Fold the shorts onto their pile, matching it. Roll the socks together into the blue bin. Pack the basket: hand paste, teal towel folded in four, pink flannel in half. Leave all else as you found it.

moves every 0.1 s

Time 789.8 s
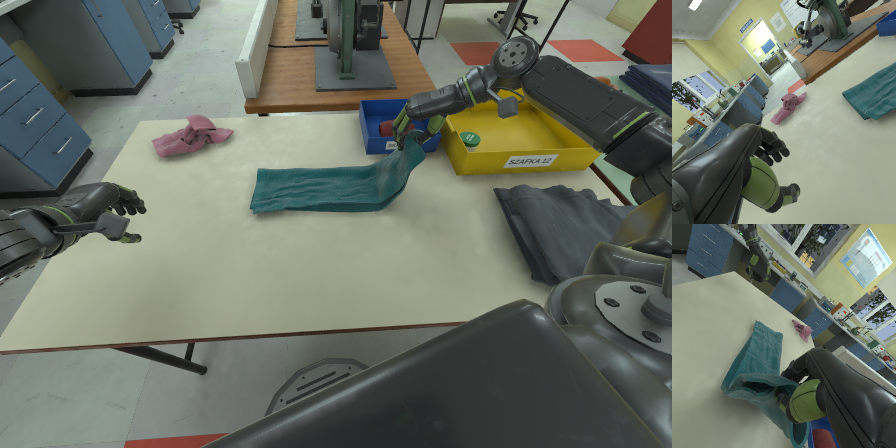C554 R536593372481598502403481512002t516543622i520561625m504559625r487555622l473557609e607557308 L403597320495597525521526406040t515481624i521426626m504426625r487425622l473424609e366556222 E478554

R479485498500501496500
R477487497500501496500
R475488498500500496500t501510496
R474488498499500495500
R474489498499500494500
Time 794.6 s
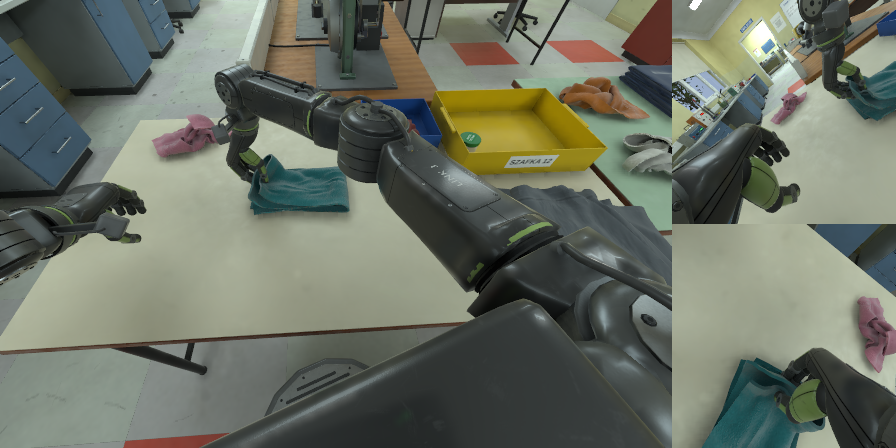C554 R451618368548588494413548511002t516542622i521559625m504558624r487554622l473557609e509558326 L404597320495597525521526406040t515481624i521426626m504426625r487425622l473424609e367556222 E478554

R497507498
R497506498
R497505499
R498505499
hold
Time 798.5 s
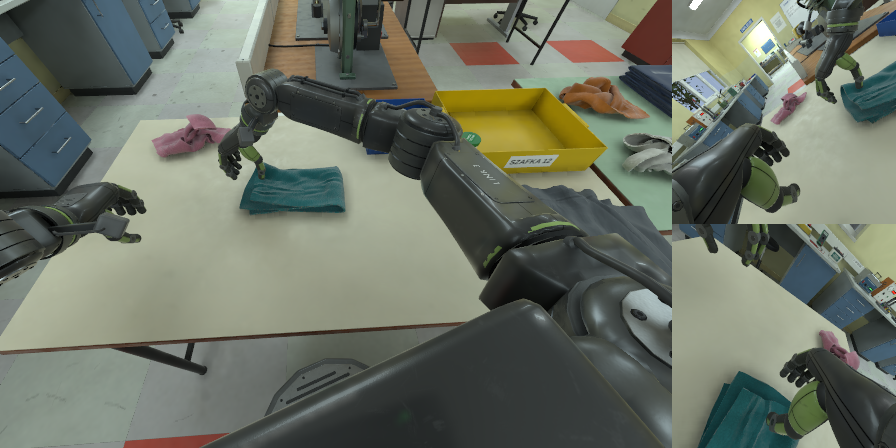C554 R443612368506600499401506512052t515513624i521581625m504581625r487580622l472582610e531563334 L404597320495597525521526406040t515481624i521426626m504426625r487425622l473424609e366556222 E478554

R517489499500500505500
R526492499500499505500
R533492500501499506500e540502502
R540493500501499506500e547501499
R546494500501499506500
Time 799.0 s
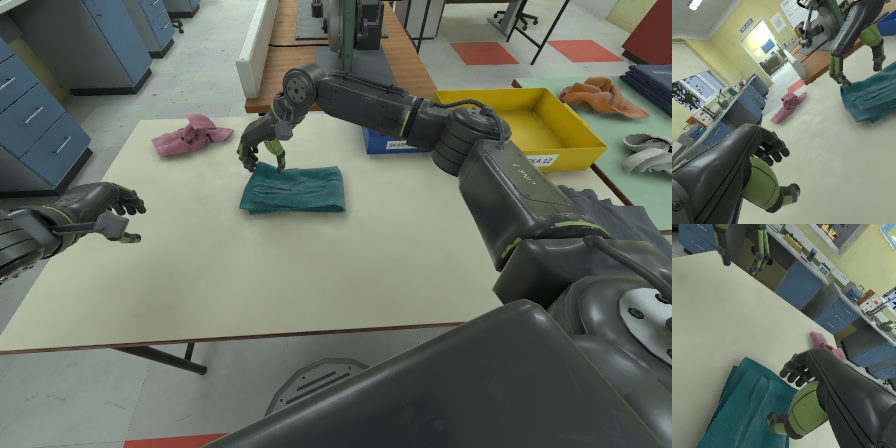C554 R457608368496600501401496511052t515514624i521581625m504581625r487581622l472582610e551564335 L404597320495597525521526406040t515481624i521426626m504426625r487425622l473424609e366556222 E478554

R548495500500499506500
R549496500500499506500
R547496500500499506500
R544497500500499506500
R538498500501500505500
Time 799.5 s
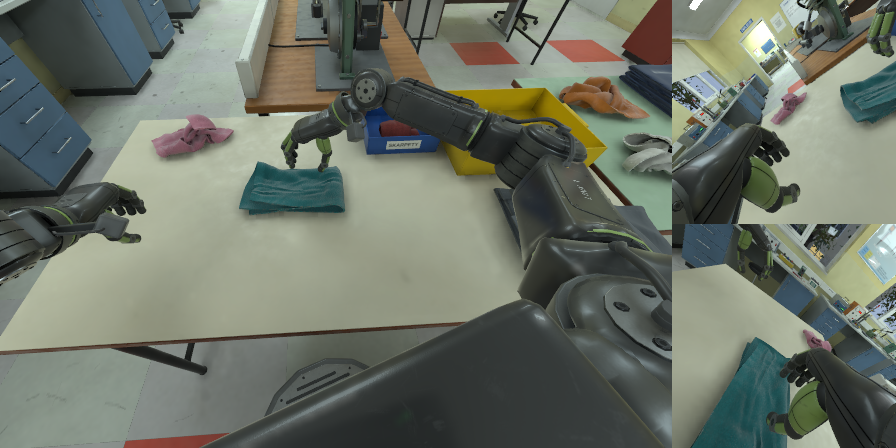C554 R481606369484599501402484509052t515514624i521580625m504581625r487581622l472582610e576568328 L403597320495597525521526406040t515481624i521426626m504426625r487425622l473424609e366556222 E478554

R532499500501500505500
R525505500500499505500
R521513500500499504500e517504489
R516521500500500503500
R513524499500500503500
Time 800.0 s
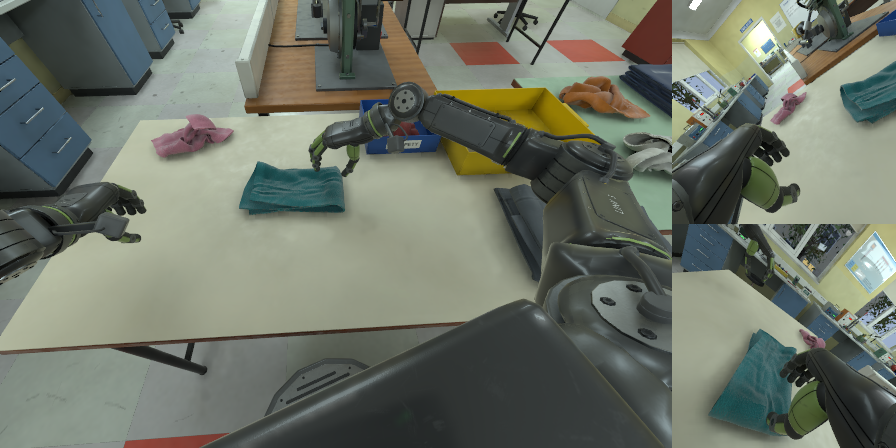C554 R494611369476597502403476509052t515514624i521580625m504581625r487581622l472582610e587570322 L403597320495597525521526406040t515481624i521426626m504426625r487425622l473424609e366556222 E478554

R507515499
hold
R500499499
R500499499
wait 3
R499499500
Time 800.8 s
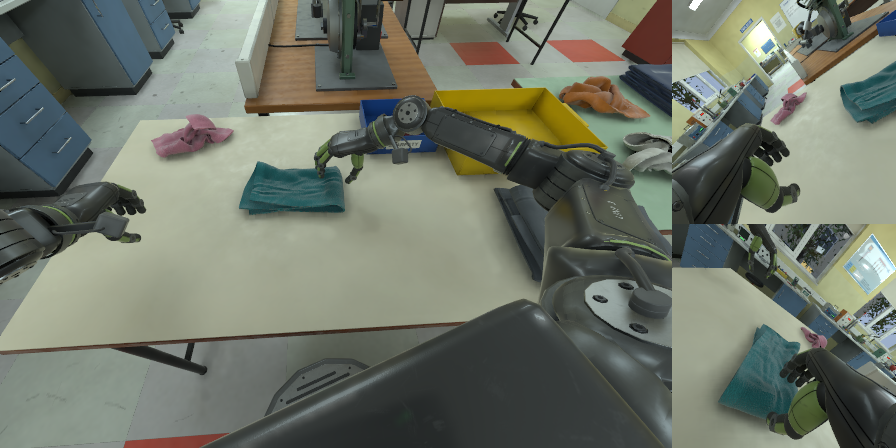C554 R496615369475597502404475509052t515514624i521580625m504581625r487581622l472582610e588572320 L403597320495597525521526406040t515481624i521426626m504426625r487425622l473424609e366556222 E478554

hold
hold
hold
R500503498
R501508498
R501511498500500501500
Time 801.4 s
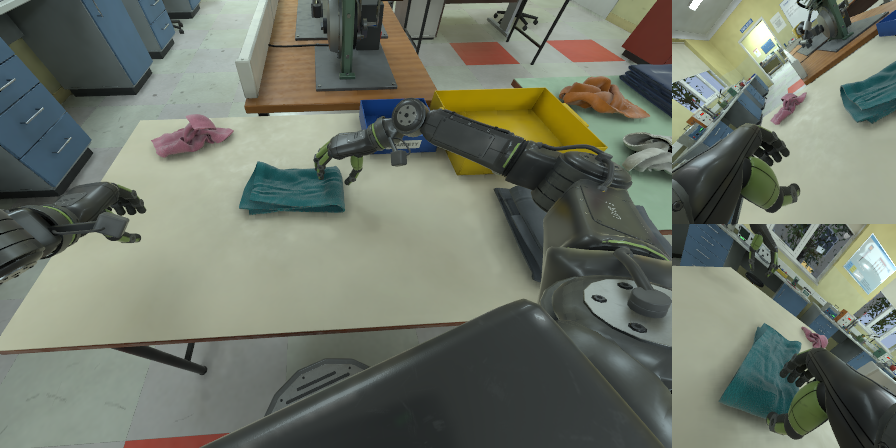C554 R496617369475597502404475509052t515514624i521580625m504581625r487581622l472582610e588573320 L403597320495597525521526406040t515481624i521426626m504426625r487425622l473424609e366556222 E478554

R501510498
R501510499501501500500
R501509499501501500500
R501506498
hold
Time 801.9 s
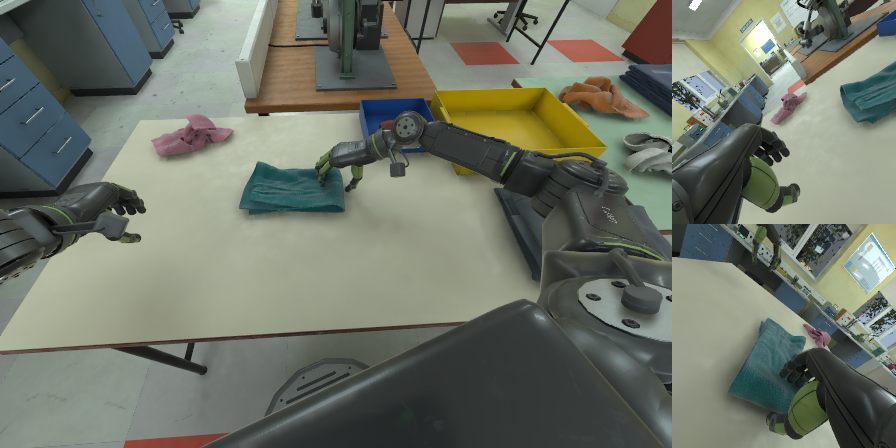C554 R496623369474597503404474509052t515514624i521580625m504581625r487581622l472582610e588575319 L403597320495597525521526406040t515481624i521426626m504426625r487425622l473424609e366556222 E478554

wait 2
R500500499
R500501500500499500500
R500501500
R500501499
R501502499
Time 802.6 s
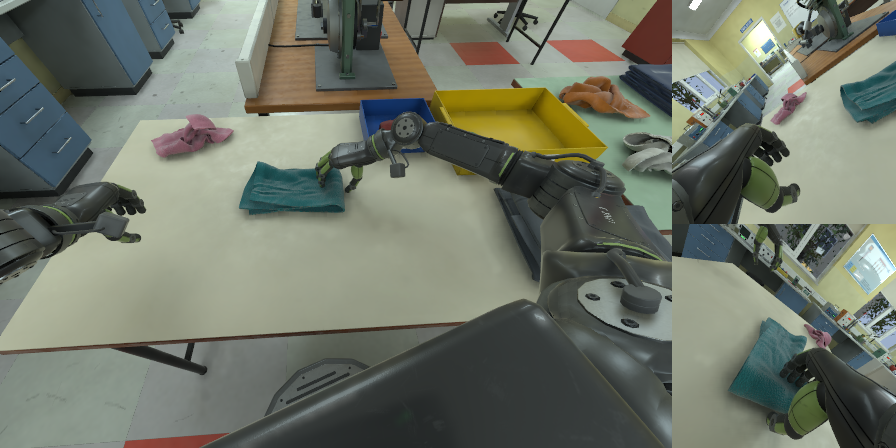C554 R496624369474596502404474508052t515514624i521580625m504581625r487581622l472582610e588576319 L403597320495597525521526406040t515481624i521426626m504426625r487425622l473424609e366556222 E478554

hold
R500500500
hold
Rt500499500
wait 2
R500502499500500498500
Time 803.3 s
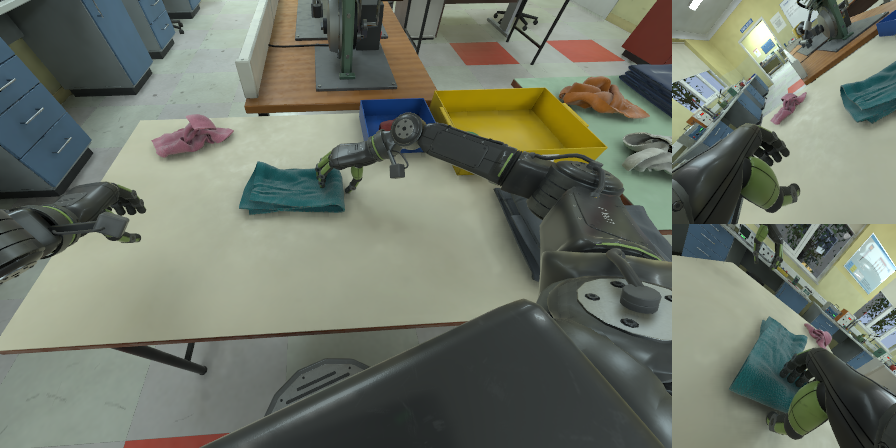C554 R496624369474597502404474509052t515514624i521580625m504581625r487581622l472582610e588576319 L403597320495597525521526406040t515481624i521426626m504426625r487425622l473424609e366556222 E478554

R499503499500500496500t500501500r500496500l501496500
R498503499t500506500i500497500m501498500r500494500l501495500
R498503499500500500500t500512499i500494500m501497500r500495500
R498502499500500502500t501518497i499491499m500495499r500497500
R498501499500500503500t501519496i499489498m500494499r500497500l500497500
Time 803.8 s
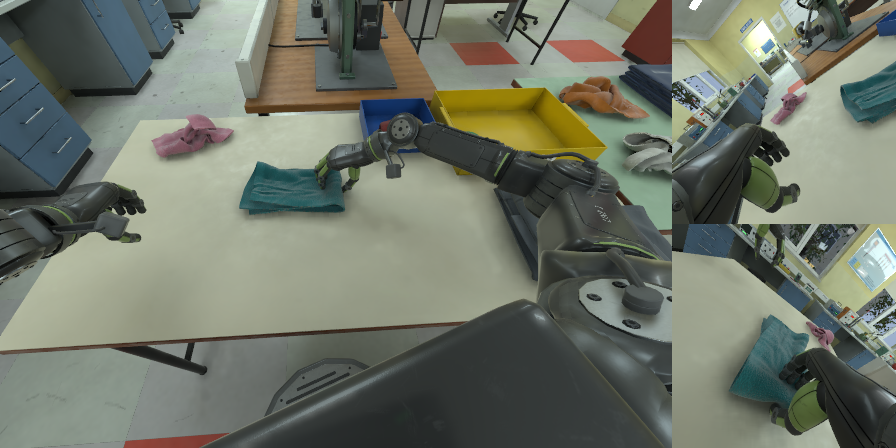C554 R495625369476597502403476509034t516527623i521575625m504577625r487575622l473578610e587576320 L403597320495597525521526406040t515481624i521426626m504426625r487425622l473424609e366556222 E478554

R498500499500500503500t501515497i499489498m500493499r500495500l500495500
R499500499500500502500i500491499m500493499r500495500l500494500
R499500499500500502500t500504500i500493500m500494500r500495500l500494500
R499500500500500503500t500501500r500495500l500495500
R499500500501500503500t500499501r500495500l500496500
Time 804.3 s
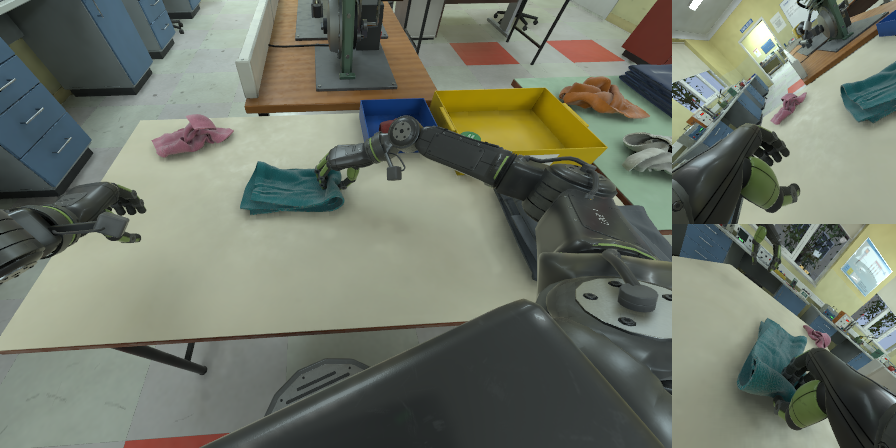C554 R494625369471596502405471509018t516535622i521567625m504570624r487568622l473569610e587578320 L403597320495597525521526406040t515481624i521426626m504426625r487425622l473424609e366556222 E478554

R499500499501500503500t500499501m500497500r500496500l500496500
R499500499500500503500t500498501i500498500r500496500
R499500500500500503500t500501500i500498500m500498500l500497500
R499501500500500504500t501505499i500496499m500497500r500497500
R499501499500500505500t501507498i500495499m500497500
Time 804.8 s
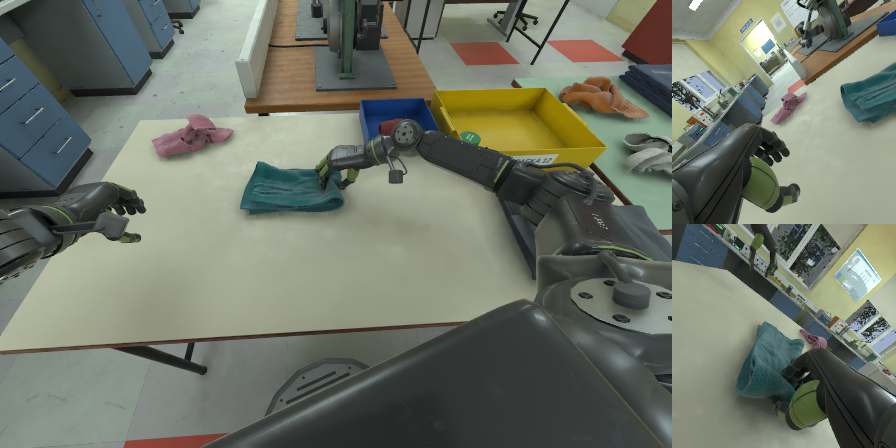C554 R493625369465593503407465508017t515534623i521565625m504567625r487564622l473565610e587580318 L403597320495597525521526406040t515481624i521426626m504426625r487425622l473424609e366556222 E478554

R499500500501500505500t501513496i500492498m500496499
R499500500501500505500t502513496i500491498m500496499r500498500l500499500
R498500499501500506500m500496499
R499500499501500506500t502511496i500492498m500496499r500498500l500498500
R499500499500500504500t502512496i500491498m500496499r500498500e500502498
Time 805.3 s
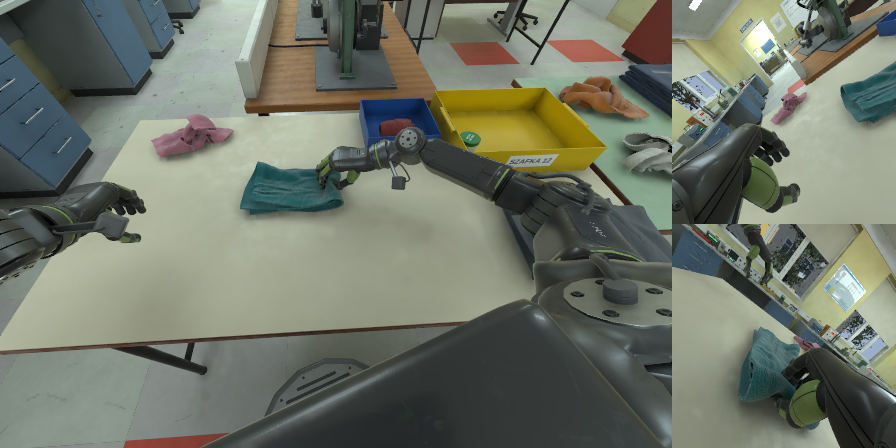C554 R492625369455589504411455508011t514537622i521563625m504564624r487562622l473563610e588583316 L403597320495597525521526406040t515481624i521426626m504426625r487425622l473424609e366556222 E478554

Rm500496499l500498500
R500499500
Rm500495499r500498499l500498500
Rt502513496i499491497
Rr500497499
Ri499490497
Rm500495498l500499500
Rt503513495
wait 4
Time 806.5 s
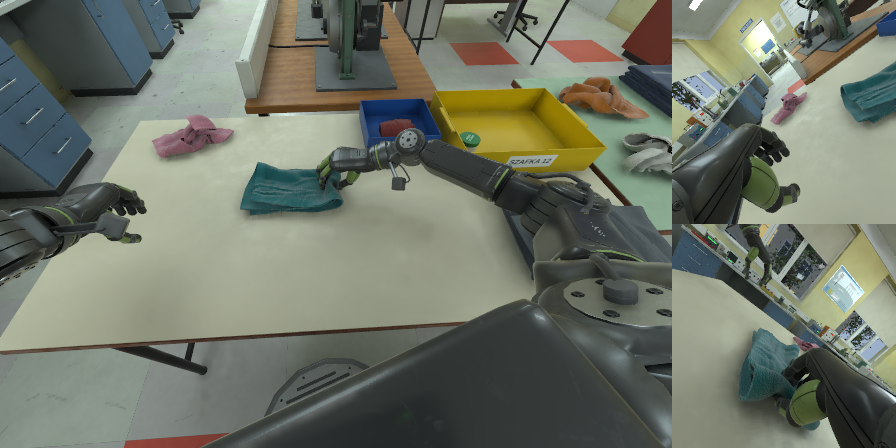C554 R492625369455589504411455508010t514538622i521562625m504563625r487560622l473560610e587583316 L403597320495597525521526406040t515481624i521426626m504426625r487425622l473424609e366556222 E478554

R499494499
R498487499500500499500
R497483499500500498500
R497481499500500498500r500498500
R497481499t503514495
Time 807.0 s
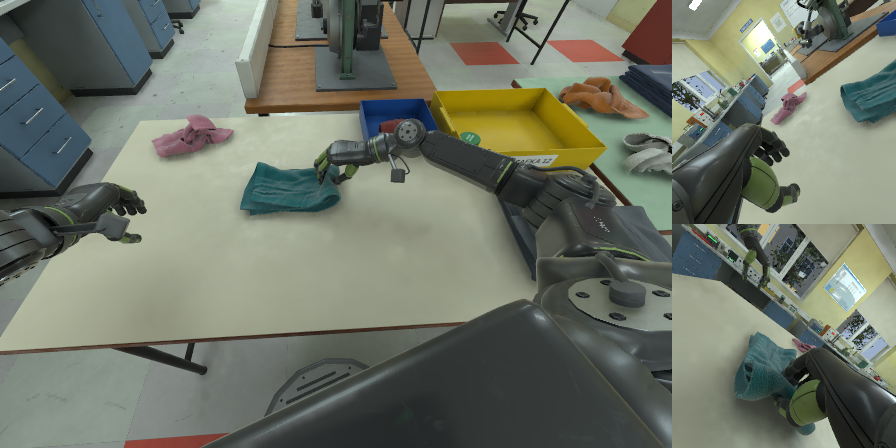C554 R491620369457590504410457508010t514538622i521562625m504563625r487559622l473560610e588580317 L403597320495597525521526406040t515481624i521426626m504426625r487425622l473424609e366556222 E478554

R496480499500500498500
R495480498
R495480499500500498500
R494479498500500498500
R493478499500500498500
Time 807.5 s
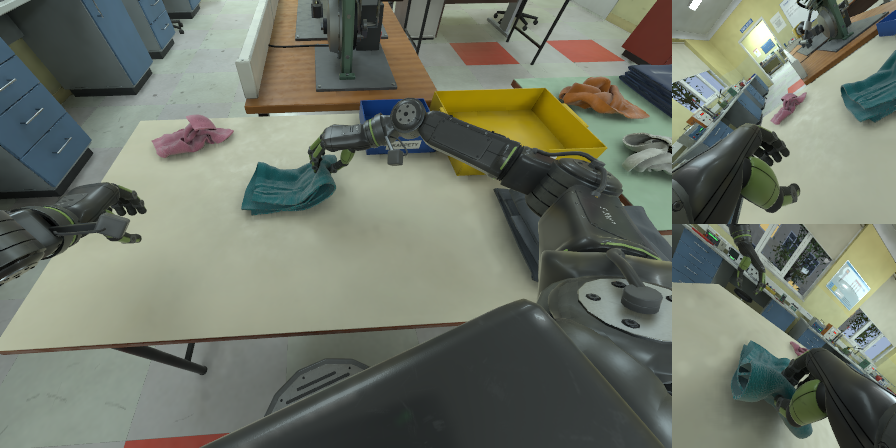C554 R488609369460592504409460508010t514538623i521562625m504563625r487559622l473560610e587575320 L403597320495597525521526406040t515481624i521426626m504426625r487425622l473424609e366556222 E478554

R492478499500500498500
R492479498500500498500e496487507
R492478498500500498500
R493478499500500498500
R493478498500500498500
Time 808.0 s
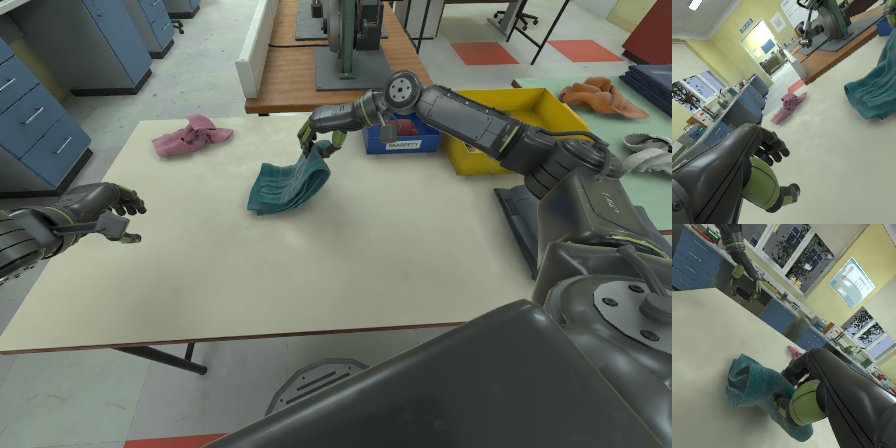C554 R484598369464593504407464508010t514537623i521562625m504563624r487559622l473560610e584569324 L403597320495597525521526406040t515481624i521426626m504426625r487425622l473424609e366556222 E478554

R494477498500500498500i499490497
R494477499500500498500
R494478499500500498500m500495499
R495478499499500498500i500490497l500499500
R495477499
